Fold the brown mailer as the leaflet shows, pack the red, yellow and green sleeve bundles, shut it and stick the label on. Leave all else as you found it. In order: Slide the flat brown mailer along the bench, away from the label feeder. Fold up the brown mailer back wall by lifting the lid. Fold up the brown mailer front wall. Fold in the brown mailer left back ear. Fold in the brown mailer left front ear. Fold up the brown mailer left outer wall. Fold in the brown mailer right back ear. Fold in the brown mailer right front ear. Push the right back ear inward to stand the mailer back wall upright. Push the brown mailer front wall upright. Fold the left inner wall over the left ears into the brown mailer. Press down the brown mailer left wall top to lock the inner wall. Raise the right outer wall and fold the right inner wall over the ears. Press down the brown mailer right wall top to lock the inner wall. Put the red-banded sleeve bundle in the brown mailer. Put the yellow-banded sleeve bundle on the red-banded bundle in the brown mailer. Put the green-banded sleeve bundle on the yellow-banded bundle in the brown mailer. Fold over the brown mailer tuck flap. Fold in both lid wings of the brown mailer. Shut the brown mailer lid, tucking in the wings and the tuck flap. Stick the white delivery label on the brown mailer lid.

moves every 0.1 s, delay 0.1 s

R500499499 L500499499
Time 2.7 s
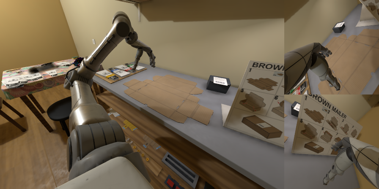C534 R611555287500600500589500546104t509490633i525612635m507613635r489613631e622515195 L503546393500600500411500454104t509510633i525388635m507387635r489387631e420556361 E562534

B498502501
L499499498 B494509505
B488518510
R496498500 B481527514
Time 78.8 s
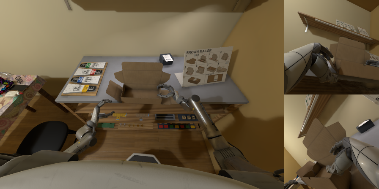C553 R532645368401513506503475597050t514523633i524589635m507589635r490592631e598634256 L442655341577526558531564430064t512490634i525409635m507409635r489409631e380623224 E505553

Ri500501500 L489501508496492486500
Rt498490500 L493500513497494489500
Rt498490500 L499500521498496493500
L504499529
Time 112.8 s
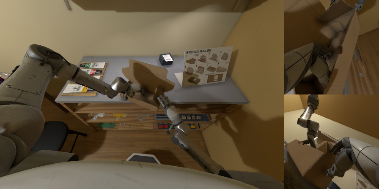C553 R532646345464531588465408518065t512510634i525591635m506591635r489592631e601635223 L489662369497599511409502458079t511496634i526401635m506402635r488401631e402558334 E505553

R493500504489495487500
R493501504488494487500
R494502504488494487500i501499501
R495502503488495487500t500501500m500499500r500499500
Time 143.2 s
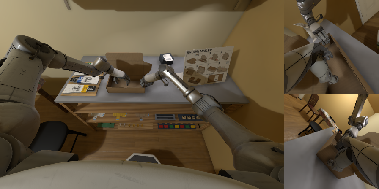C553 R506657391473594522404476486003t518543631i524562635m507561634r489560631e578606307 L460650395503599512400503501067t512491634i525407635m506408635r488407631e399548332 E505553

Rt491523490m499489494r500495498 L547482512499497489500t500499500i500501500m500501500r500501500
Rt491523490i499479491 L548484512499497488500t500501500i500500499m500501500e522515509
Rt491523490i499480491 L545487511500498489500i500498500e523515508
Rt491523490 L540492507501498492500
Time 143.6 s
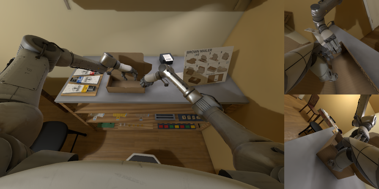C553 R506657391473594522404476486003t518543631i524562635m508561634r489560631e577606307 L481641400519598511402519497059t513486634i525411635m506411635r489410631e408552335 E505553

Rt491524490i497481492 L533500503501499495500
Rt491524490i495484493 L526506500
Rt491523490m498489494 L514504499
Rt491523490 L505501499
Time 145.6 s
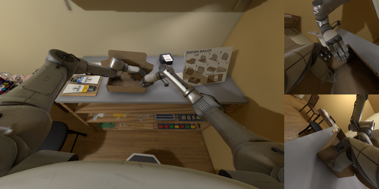C553 R506657392473594523404476486003t517541632i525561634m507560633r489559631e577606308 L494648403529595512405529495065t512487634i525400635m506411635r489410631e414564337 E505553

Rt500501500i500501500m500501500r500501500 L498517499i499524501
Rt500500499r500502500 Li499528500
Ri500501500m500502500r500502500 Li499531500
Rt500501499i500502500m500502500r500503500 Li499533499
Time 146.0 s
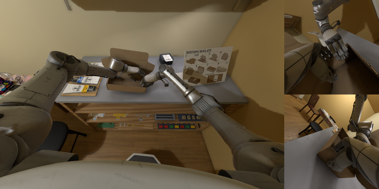C553 R506658392473594523404476486008t517538633i525562635m507560633r489559631e577606308 L494649403530595512405530495067t512487634i525397635m506411635r489410631e414566337 E505553

Rt500500499i500504500m500504500r500504500 Li499535498
Rt499497500i500506500m500506501r500507500 Li498536497
Rt499494502i500506501m500507502r500509501 Li498536496
Li498533496
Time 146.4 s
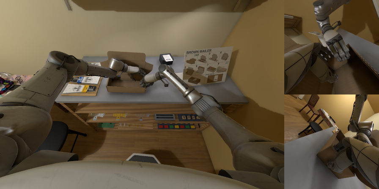C553 R506658392473593523404475485013t516537632i525566635m507565633r489564631e577606309 L494648404530595512405531495062t512487634i525405635m506411635r489410631e414565337 E505553

Rm500503501 Li498531496
Ri500501500r499501500
hold
Li499527496
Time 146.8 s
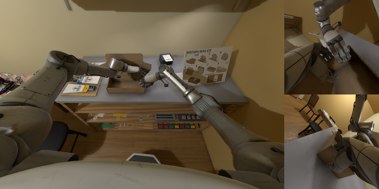C553 R506658392472593523404475486023t515531634i525570635m507570635r489571632e576606309 L494647404530595512405531495059t512487634i524412635m506411635r489410631e414565337 E505553

Li499527496
Rm500501500
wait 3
R500501501 Li499526497
R500502502
R500502503
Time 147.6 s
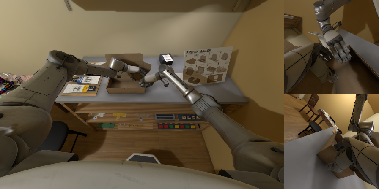C553 R506658392472593523404475486024t515531634i525570635m507571635r488571631e576606309 L494647404530595512405531495059t512487634i525412635m506411635r489410631e414565337 E505553

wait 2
Rt500499500i500501500r500501500
Rt499496500i500505500m500504500r500505500 Li498527496
Rt499492500i500508500m500508500r500508500
Rt498490500i500510500m500510501r500510500
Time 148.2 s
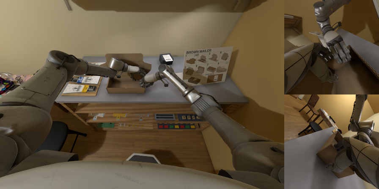C553 R506658393472593523404475485026t515530634i525572635m507572635r488572631e576606309 L494647404530595512405531495059t512487634i525411635m506411635r489410631e414565337 E505553

Rt498489500i500511500m500511501r500511500
Rt498489500i500511500m500511500r500511500
hold
hold
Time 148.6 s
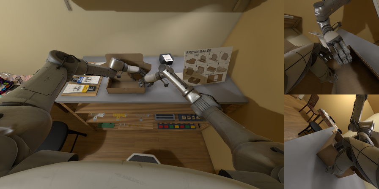C553 R506658393472593523404475485052t513517634i525585635m507585636r488586631e576606309 L494647404530595512405531495059t512487634i525411635m506411635r489410631e414565337 E505553

hold
hold
Li498526496
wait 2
R500491499
R501478497
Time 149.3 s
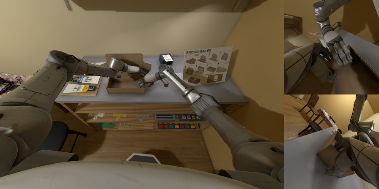C553 R506658393472593523404475486060t512513634i525589635m507589635r488589631e576606309 L494647404530595512405531495059t512487634i525412635m506411635r489410631e414565337 E505553

R501470496
R502468495
R503472495497502500500
R505480496495504498500
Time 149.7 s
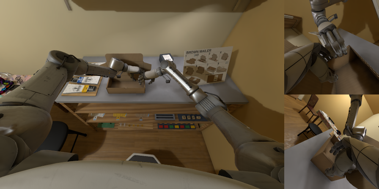C553 R506645390473594523404475486060t512513634i525589635m507589635r488589631e581604308 L494647404530595512405531495059t512487634i525412635m506411635r489410631e414565337 E505553

R506488496492507497500 Li498526497
R509495496490510496500
R510500496488511495500
R510502496488512495500
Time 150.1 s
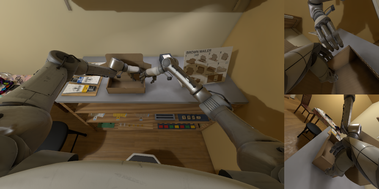C553 R511640387481597512402480503060t512513634i525589635m507589635r488589631e586602308 L494647404530595512405531495059t512487634i524411636m506411635r489410631e414565338 E505553

R508505498490510496500
R506510498493507497500 Li499526496
R503512500496504498500
R501512501
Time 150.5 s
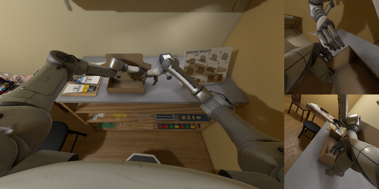C553 R514643386486599503402486516060t512513634i525589635m507589635r488589631e587603308 L494647404530595512405531495059t512487634i524411636m506411635r489410631e414565337 E505553

R499511501
R499510500 Li499525496
R500509500
R500512501m500500501
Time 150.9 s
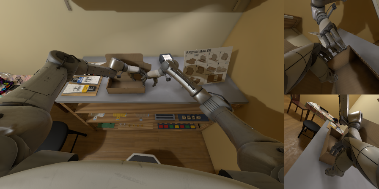C553 R513646386486599503402486517060t512513634i525589635m506589634r488589631e586604308 L494647404530595512405531495059t512487634i524412635m506411635r489410631e414565338 E505553

R500514501m500500502
R500517500
R500517500m500501504 L498515500
R501517500 L499509500
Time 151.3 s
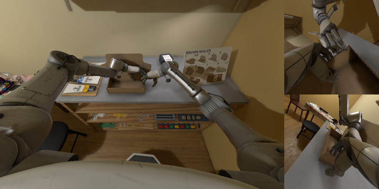C552 R513647387484599505403483516060t512513634i525589635m507588632r488589631e586605308 L494647405530595512405530495059t512487634i524412635m506411635r489410631e415565338 E505553

Rm500501505 L499501501
Rm499501506 L498494501i500522497
R501511499 L497484500i501491502
R503504499m498503507 L490480498499499503500i501479503
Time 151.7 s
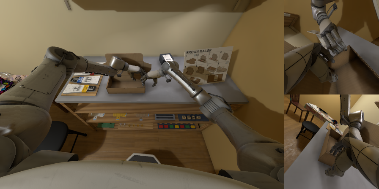C553 R513647386483598505403482516059t512513634i525589635m508586632r488589631e586605306 L494645404525596512404526495047t512487634i524435632m506411635r489410631e415562338 E505553

R502497499m498505507 L477481494497496503500i501479502
R501490500 L462482490496493504500
R500481499m498504502 L453482486495491504500i500495500
R499473498m500499498e504486509 L450482484494491504500i500499500r500501500
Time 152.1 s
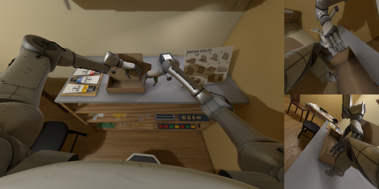C553 R513643385485599502402485517061t512513634i525589635m506591640r488589631e587603305 L481638399519598510403521486059t512487634i525413635m506411635r489410631e405550334 E505553

R500479497m501498496 L450483484495490504500t500503500i500496500m500497500r500498500
R501491498 L450487486495489504500t499506500i500493500m500493500r500494500
R501498499 L450492488496488503500t498509500i500490500m500490500r500490500
L449496490497486502500t498511500i500489500m500489500r500489500
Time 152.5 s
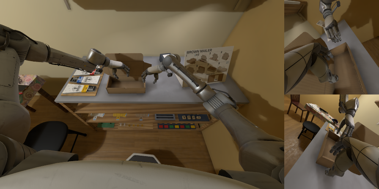C553 R513636385486599502402486517060t512513634i525589635m506589636r488589631e589600307 L459631394513599505406514470068t512491634i525407635m506407635r488407632e390538327 E505553

R501500499 L447499490498485502500t498510500i500490500m500490500r500490500
L447500490498484502500
L448500489499484502500
L449500489499484502500
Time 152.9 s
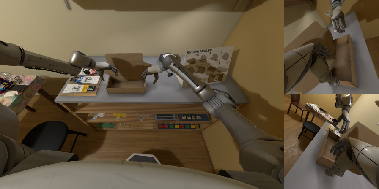C553 R514636385487599502402486517060t512513634i525589635m506589636r488589631e590600307 L436631390510599505415511448090t510502634i525396635m507396635r488395632e377533315 E505553

L453501491498483502500
L460502493498482502500
L470503496499483502500
L479504497499484502500
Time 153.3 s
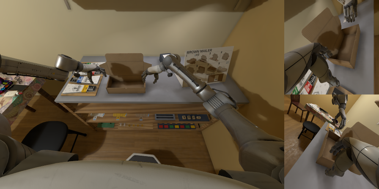C553 R514636385487599502402486517060t512513634i525589635m506589636r488589631e590600307 L416632387506600505431508428091t510502634i525396635m506395635r488395632e367531305 E505553

L484504498499485502500
L487505498499485501500
L487505499499483501500
L488506499498482501500
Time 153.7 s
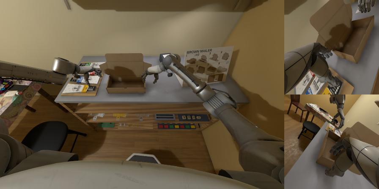C553 R514636385487599502402486517060t512513634i525589635m506589636r488589631e590600307 L409634387503600504450505414091t510502634i525396635m506395635r488395632e364531301 E505553

L490507499498482501500
L491507500499482501500
L491507500499482501500
L491506500499482501500
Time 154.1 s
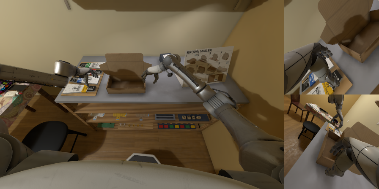C553 R514636385487599502402486517060t512513634i525589635m506589636r488589631e590600307 L404637387502600502476502403091t510502634i525396635m506395635r488395632e363533300 E505553

L493505499499485501500
L495503499499489501500
L497501499
L499500499500498501500
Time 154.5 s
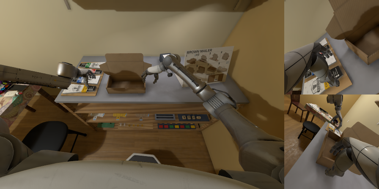C553 R514636385487599502402486517060t512513634i525589635m506589636r488589631e590600307 L400640387501600500496500400091t510502634i525396635m506395635r488395632e364534301 E505553

hold
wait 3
L502498499
R501498497
L502499499
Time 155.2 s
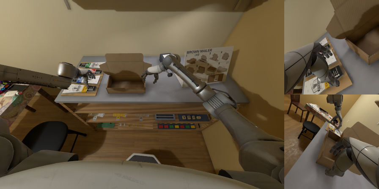C553 R514636385487599502402486517060t512513634i525589635m506589636r488589631e590600307 L400640387500600500496500400091t510502634i525396635m506395635r488395632e364534301 E505553

R502498498
hold
hold
hold
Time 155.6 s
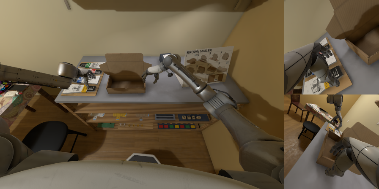C553 R514636384487599502402486517060t512513634i525589635m506589636r488589631e590600307 L401640388500600500496500400091t510502634i525396635m506395635r488395632e364534301 E505553

R503499499500501500500
R510498500500504498500
R522496501499509495500e515492499
R532495502499514493500e525487497
R541492501500519492500e533484493
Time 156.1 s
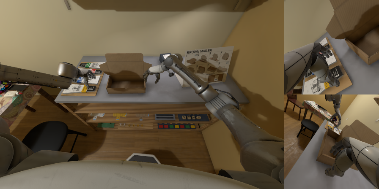C553 R519636385490600502403490523060t512513634i525589635m506589636r488589631e594599306 L401640387500600500496500400091t510502634i525396635m506395635r488395632e364534301 E505553

R547490498501522492500e539482489 L501498499
R549488494502525493500e543478485
R549487489502526494500e545474481
R547485484502526497500e545470478
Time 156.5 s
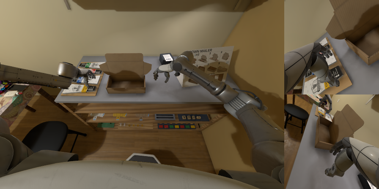C553 R538632384503600504415500553060t512513634i525589635m506589636r488589631e611591301 L400640388500600500496500400091t510502634i525396635m506395635r488395632e364534301 E505553

R542485478503525500500e544469475
R536486473503523503500e540468473
R530487470502520505500e535469472
R524488470501517506500e529469474
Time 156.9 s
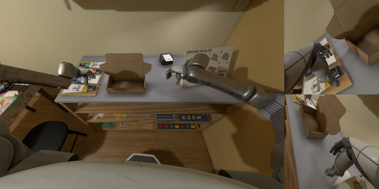C553 R556626376506600507441498580060t512513634i525589635m506589636r488589631e630578289 L400640388500600500496500400091t510502634i525396635m506395635r488395632e364534301 E505553

R518490471501514506500e523475476
R513491475500511506500e517480480
R508494481499507505500e512483486
R504497488499504503500e506490493
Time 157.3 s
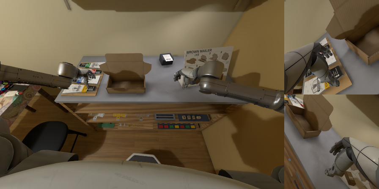C553 R564621364499600509460492591060t512513634i525589635m506589636r488589631e641567278 L400640388500600500496500400091t510502634i525396635m506395635r488395632e364534302 E505553

Re502497498
hold
hold
hold
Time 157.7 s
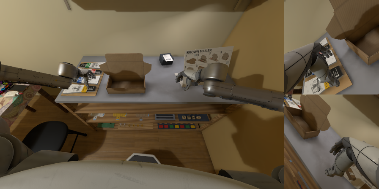C553 R565621361497600508463492593060t512513634i525589635m506589636r488589631e643564275 L400640388500600500496500400091t510502634i525396635m506395635r488395632e364535302 E505553

hold
B504505500
B512515499
R499499501500500500500 B522527497
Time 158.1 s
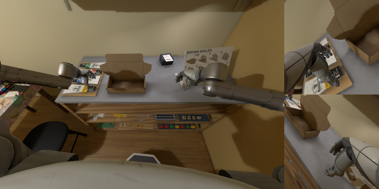C553 R564621362497600508463491593060t512513634i525589635m506589636r488589631e642564276 L400639388500600500496500400091t510502634i525396635m506395635r488395632e363535302 E505553

R496500503 B530536496
B535542496
B537545496
B537545496
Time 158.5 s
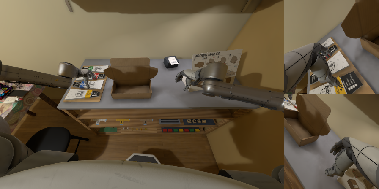C553 R565621362497600508463492593060t512513634i525589635m506589636r488589631e645564274 L400641388500600500496500400091t510502634i525396635m506395635r488395632e366535300 E505553

B534541496
B528535497
B521526498
B512515499
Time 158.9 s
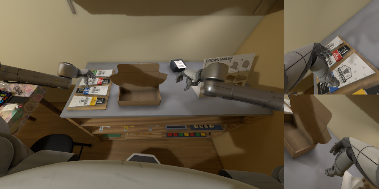C553 R565621361497600508463492593060t512513634i525589635m506589636r488589631e645564273 L401640387500600500496500400091t510502634i525396635m506395635r488395632e366534299 E505553

hold
hold
hold
hold
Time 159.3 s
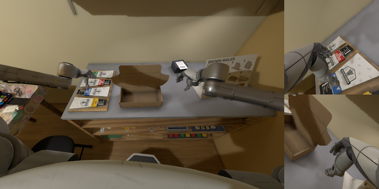C553 R565620361497600508463491593060t512513634i525589635m506589636r488589631e643564275 L401639388500600500496500400091t510502634i525396635m506395635r488395632e363534302 E505553

hold
hold
hold
hold
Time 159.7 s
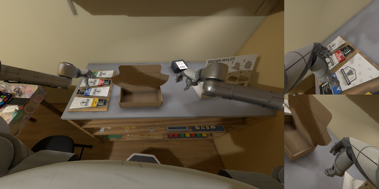C553 R565621361497600508463492593060t512513634i525589635m506589636r488589631e643564275 L400640388500600500496500400091t510502634i525396635m506395635r488395632e364535301 E505553

hold
hold
L500501512
L499504524500501500500
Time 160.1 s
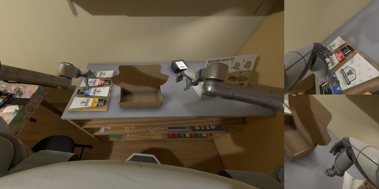C553 R565621362497600508463491593060t512513634i525589635m506589636r488589631e643564276 L400640388500600500496500400091t510502634i525396635m506395635r488395632e364535302 E505553

L499505534
L498505538500501500500
L498504533501501500500
L499502524501501501500
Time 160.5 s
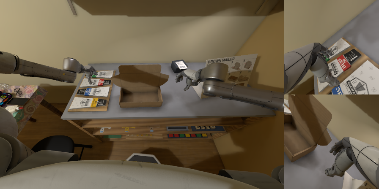C553 R565621361497600508463492593060t512513634i525589635m506589636r488589631e643564275 L400643403501600499495499400091t510502634i525396635m506395635r488395632e371537311 E505553

L499500511
L500498503
hold
hold
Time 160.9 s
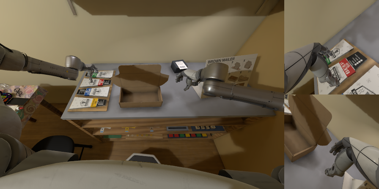C553 R565621361497600508463492593060t512513634i525589635m506589636r488589631e643564275 L399643408500600500494500400091t510502634i525396635m506395635r488395632e376538316 E505553

hold
hold
L500511499
L500524498
L500529498
